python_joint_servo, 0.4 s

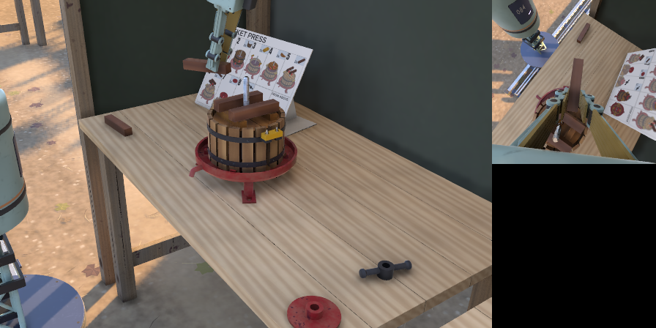R joints 26 33 105 12 56 29, 652 -238 1065, -12 25 -96, 89 46 1, 27. Torso joints 153. Camera -70 -1513 1531, 47 74 -47, 84 -54 0
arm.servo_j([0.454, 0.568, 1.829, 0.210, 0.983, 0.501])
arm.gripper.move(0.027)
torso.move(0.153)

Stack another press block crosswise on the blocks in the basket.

arm.servo_j([0.555, 0.599, 1.653, 0.249, 1.116, 0.640])
arm.gripper.move(0.000)
